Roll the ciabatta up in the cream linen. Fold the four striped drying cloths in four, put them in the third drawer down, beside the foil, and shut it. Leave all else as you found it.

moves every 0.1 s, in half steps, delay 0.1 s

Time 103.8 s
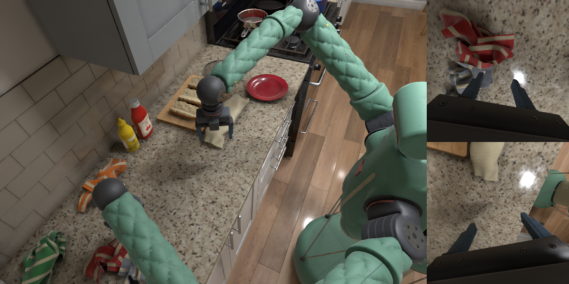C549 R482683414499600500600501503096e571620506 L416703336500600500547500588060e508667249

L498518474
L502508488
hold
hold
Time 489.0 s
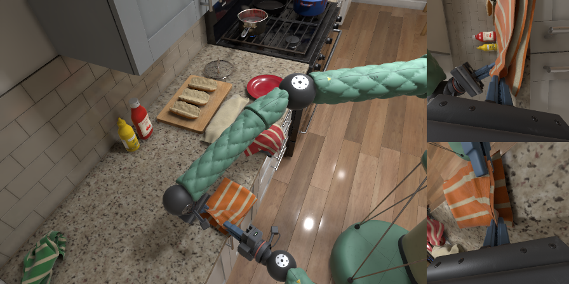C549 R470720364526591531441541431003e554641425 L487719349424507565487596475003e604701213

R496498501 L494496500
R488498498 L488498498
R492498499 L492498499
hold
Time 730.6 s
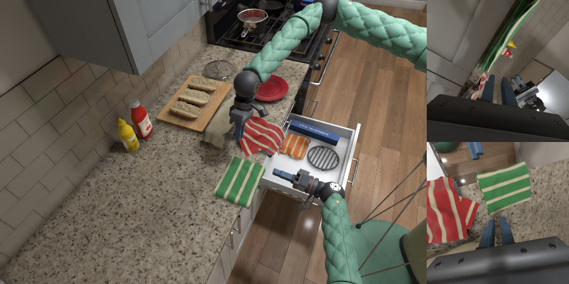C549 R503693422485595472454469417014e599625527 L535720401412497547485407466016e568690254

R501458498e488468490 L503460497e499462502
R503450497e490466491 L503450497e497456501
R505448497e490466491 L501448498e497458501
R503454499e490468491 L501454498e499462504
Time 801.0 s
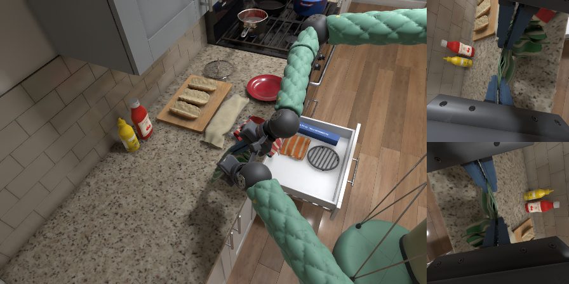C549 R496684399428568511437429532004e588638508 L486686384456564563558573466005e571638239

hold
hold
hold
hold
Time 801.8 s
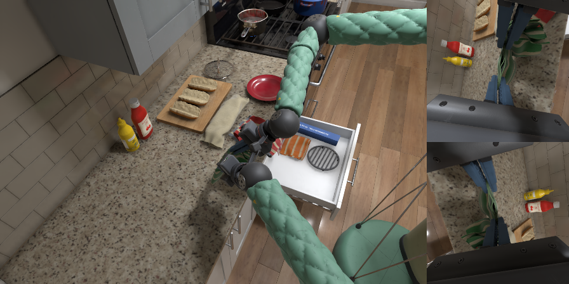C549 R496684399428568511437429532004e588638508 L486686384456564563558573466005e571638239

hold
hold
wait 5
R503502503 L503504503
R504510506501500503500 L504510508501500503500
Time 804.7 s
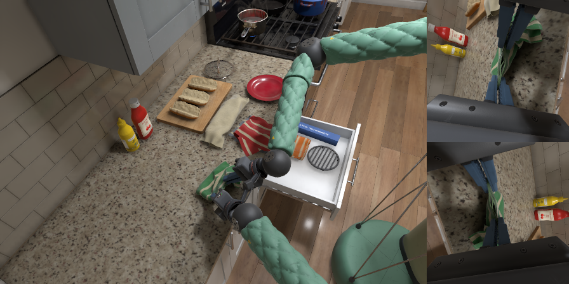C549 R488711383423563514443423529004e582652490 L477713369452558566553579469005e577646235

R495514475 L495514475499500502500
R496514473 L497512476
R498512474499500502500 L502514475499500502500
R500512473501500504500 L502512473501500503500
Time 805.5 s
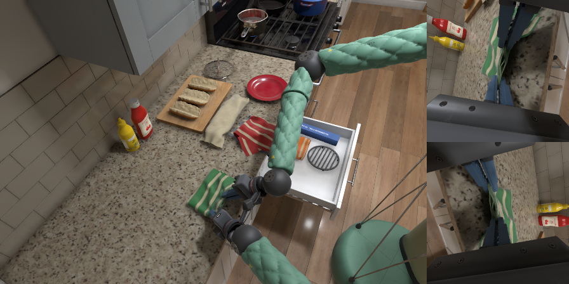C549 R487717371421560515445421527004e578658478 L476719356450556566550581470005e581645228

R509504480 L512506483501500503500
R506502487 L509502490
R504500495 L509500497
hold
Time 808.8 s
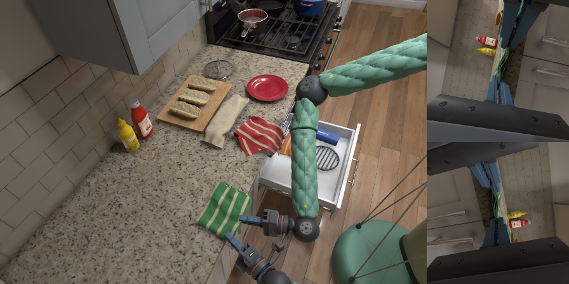C549 R500724354403509524491400502004e577670455 L488724341434504575502600497005e614679220

L511508497
hold
hold
R499488502 L509502499
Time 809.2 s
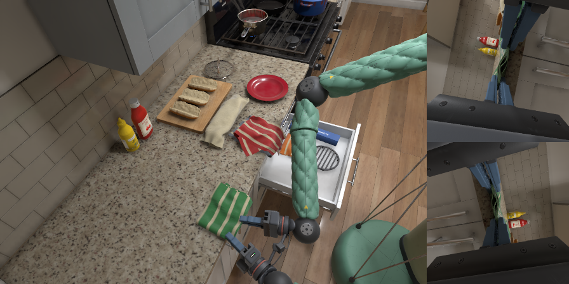C549 R500724354403509524491400502004e577670455 L488724341434503575502600497005e614680220

R497482503 L506496500
R496480505e492488498 L506492500
R498482506 L504488501
R501488504 L501488504
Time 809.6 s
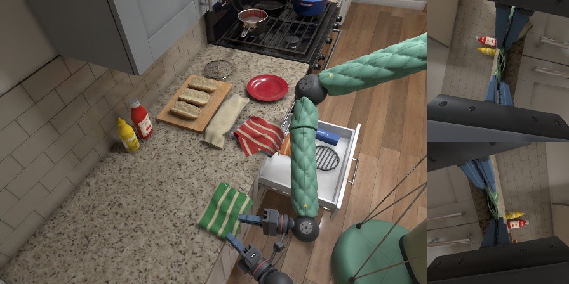C549 R499721355403509524491400502004e576667456 L489723340434505575504600496005e615679218

hold
hold
R502496501 L503496503
hold
hold
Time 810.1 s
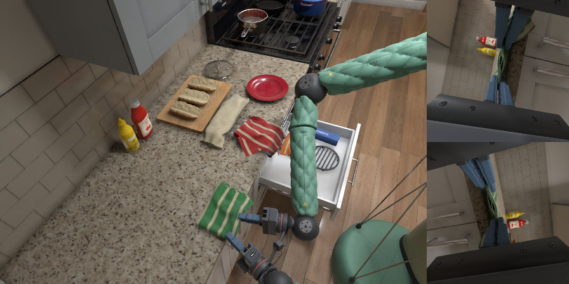C549 R499721355403509524491400502004e576667456 L489722340434505575504600496005e614678219

hold
hold
hold
L503496505
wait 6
R504496501500500500511
hold
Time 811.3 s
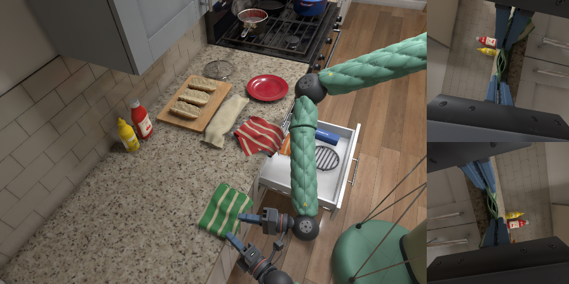C549 R499721355403509524491400502004e576667456 L489722341434505575504600496005e614679219

R501498503
R501498503
hold
hold
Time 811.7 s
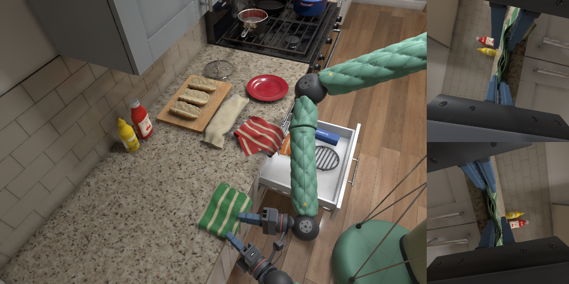C549 R499721355403509524491400502015e576667456 L489722341434505575504600496005e614679219

hold
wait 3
R506496500500500500511
R511498497
R518500495
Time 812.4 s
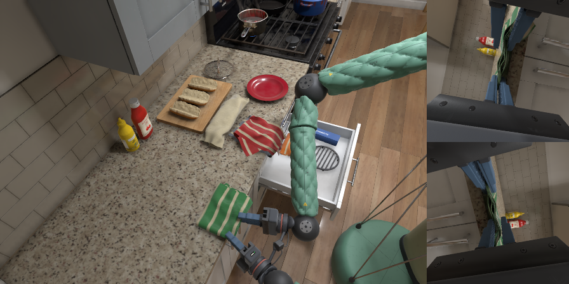C549 R499721355403509524491400502026e576667456 L489722341434505575504600496005e614679219

R523500495
R525502495
R525502500499502502500
R526504504501506503500
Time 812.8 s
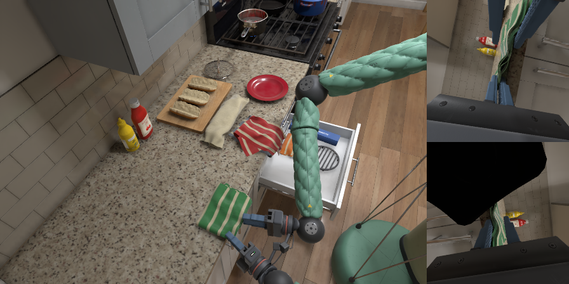C549 R504722353403509524491400502026e577670456 L489722341434505575504600496005e614679219

R525506506502508501500e504512482
R525506508500508500500e504510487
R524506512500508500500
R519504512500506500500
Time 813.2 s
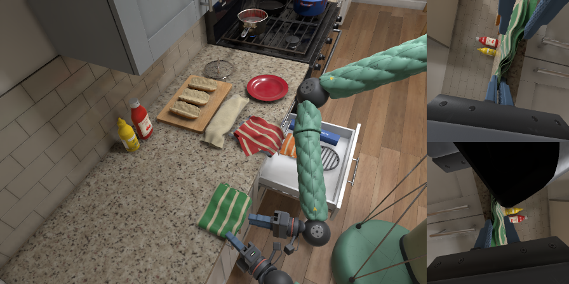C549 R509724355405509529492400502026e578672454 L489722341434505575504600496005e614678219

R513502511499504502500
R506500506
hold
hold
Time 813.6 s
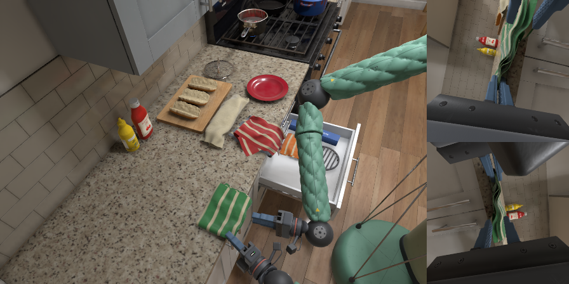C549 R511725356405508532492400502026e579673455 L489722341434505575504600496005e614678219

hold
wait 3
R511492506498500499538 L502486507498500506500
R518488508494500500500 L499474510493500508500
R527484513491498503500 L497460516489500513500
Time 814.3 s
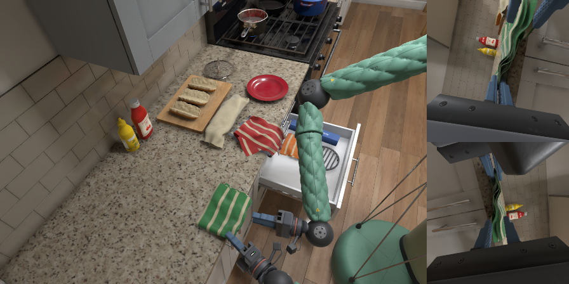C549 R512724356406509532492400504043e580673456 L488721341434505575501600495005e614679219

R537480516488496505500 L494448519486498517500
R538478519486496504500e508500528 L493442521483498520500
R536478520486496504500e506498527 L493440521483498520500
R532476519484496503500e508500528 L496440520483498520500
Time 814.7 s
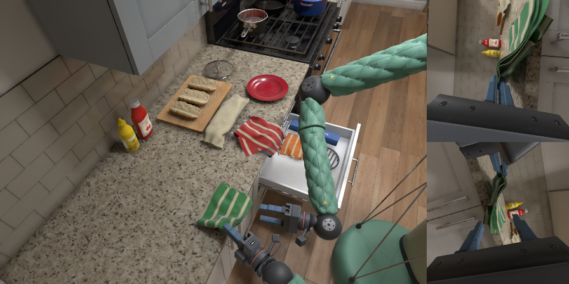C549 R519720360404509528494401513064e582673464 L487710345433505574489598483005e616682221

R527476519482496505500 L498440520481498521500
R524474518479498506500 L500442521481498521500
R521476519477500507500 L500446519481496519500
R519474519474500509500 L502444520481496519500
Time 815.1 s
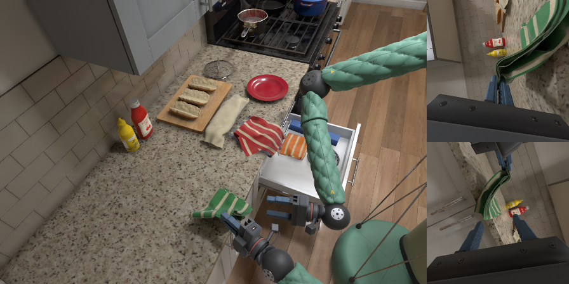C549 R525715364404510525497404527064e585674471 L485698349431505572475592469005e617687224

R517474518474500509500e513504525 L503446518481496519500
R515474518474500509500 L501446517481496519500
R515474518475500507500 L501446517481496519500
R515474518475498507500 L503446518481496519500e488512524
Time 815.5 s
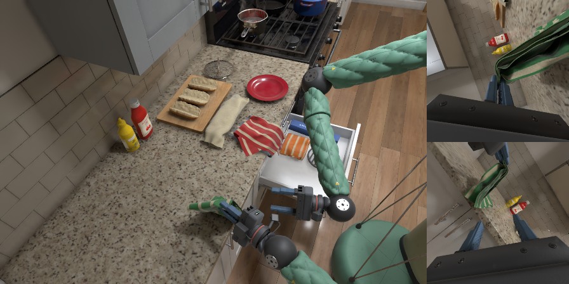C549 R528710367403509523503411546064e589675477 L485687352428505569464582456005e616689228

R516474516474498509500 L505446518481496519500e488510524
R513474517474500509500 L507448519481494519500e483504520
R514474515474500509500 L506448521479496519500e477500518
R514474515474500509500 L505448523479496519500e477500520
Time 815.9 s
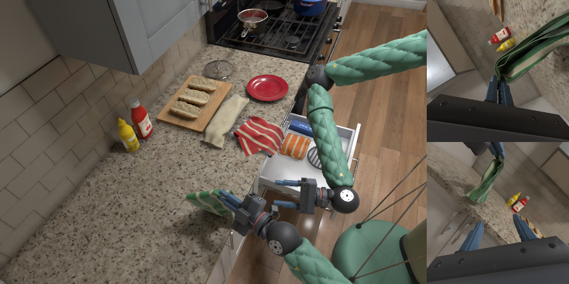C549 R531705370402507521507422562064e592677483 L486676356425505566455569443005e615692232

R512474516475500507500 L505448523481496519500
R510474516475498507500 L509450524481496519500
R510474516474498509500e512502521 L510450526480496517500
R510472516474500509500e511500518 L510450528482494515500
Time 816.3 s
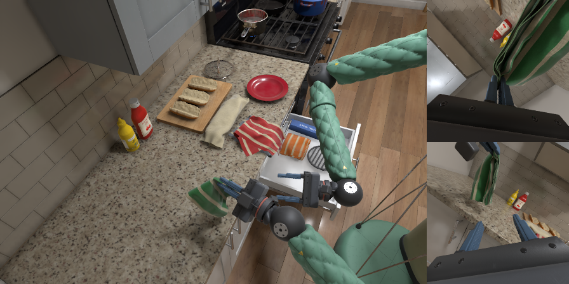C549 R533700373402506518510436576064e596678488 L487665361422504563448553433005e611691235

R510474514475500507500e513504517 L509450530482494515500
R510474514473500506500e517506518 L514450534483494513500
R510474516473500506500e517506518 L516452537481494513500
R510474514475500507500e515504518 L517452539481494513500
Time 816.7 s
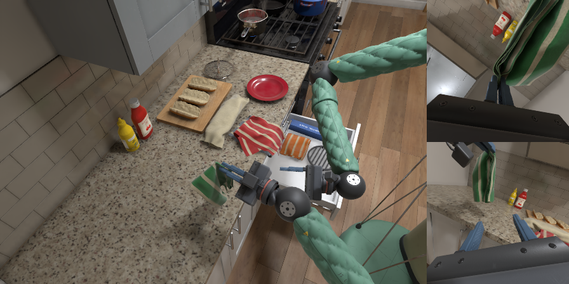C549 R535695376402505517513454588064e600679492 L489655367419503559447538424005e605691240

R508474513474500509500e514504515 L517454539483494513500
R508474513474498509500 L518454542483494513500
R508474513475498507500 L519454544483494513500
R508472513475500507500 L521454547481494513500
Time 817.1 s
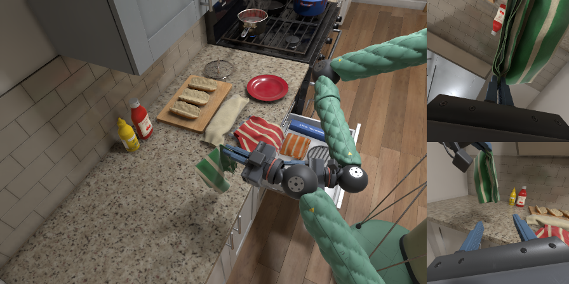C549 R536690379401503516514472595064e604680495 L492645376416503554447522418005e599689247

R509474511473500506500 L525454548481494513500e462494547
R509476511475500507500 L523454547483494513500e464496547
R507478511477500507500 L521460545486494512500
R506480508482500505500e504498508 L518468535488496511500
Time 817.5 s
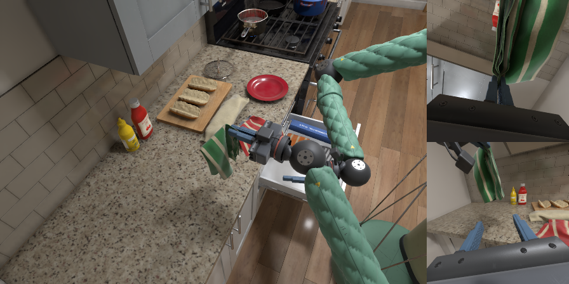C549 R538685382401501515515492598064e607682498 L496636386414501550450506414005e591688255

R505486504488500505500 L514478523491496508500
L508486509
R503496499
R503496499500500500500
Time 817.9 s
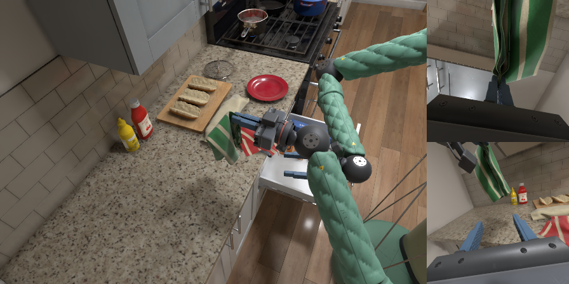C549 R538683383401500515515500599064e608682498 L498633390412500548452500412005e589687258

hold
hold
hold
hold
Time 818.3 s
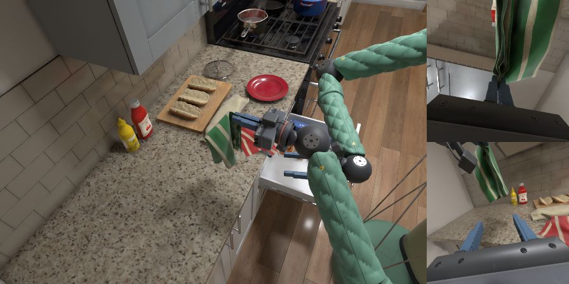C549 R538683382401500515515500599064e608682498 L498633390412500548452500412005e589687258

hold
hold
hold
hold
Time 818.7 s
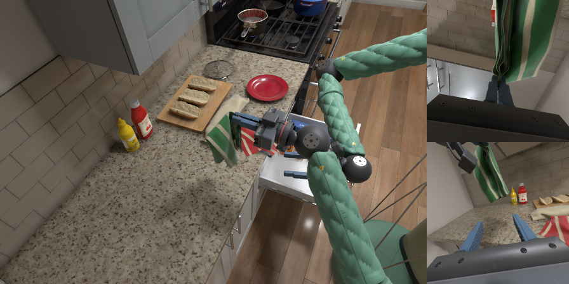C549 R538683383401500515515500599064e608682498 L498633390412500548452500412005e589687258

R503498497 L503496499
hold
hold
hold
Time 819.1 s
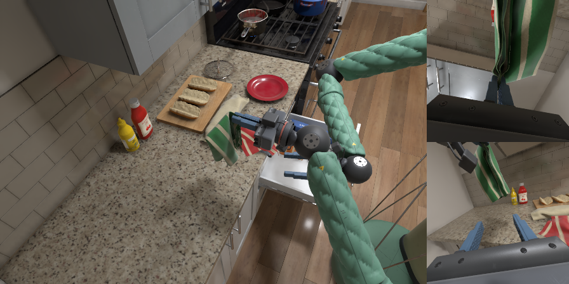C549 R538683382401500515515500599064e608682498 L498633390412500548452500412005e589687258

hold
R503496499
hold
hold
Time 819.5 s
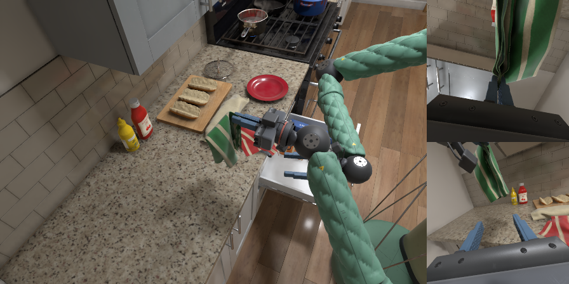C549 R538683382401500515515500599064e607682498 L498633390412500548452500412005e589687258

hold
hold
hold
hold
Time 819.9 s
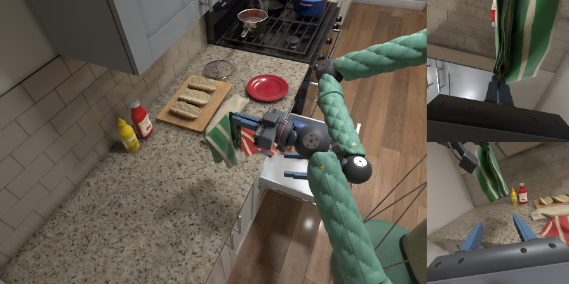C549 R538683382401500515515500599064e607682498 L498633390412500548452500412005e589687258

hold
hold
hold
hold
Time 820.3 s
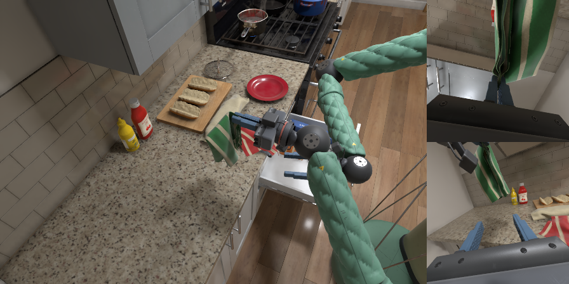C549 R538683382401500515515500599064e607682498 L498633390412500548452500412005e589687258

hold
hold
R499496502500500500492 L503498499499500497500
R496494505 L500498500497498495500
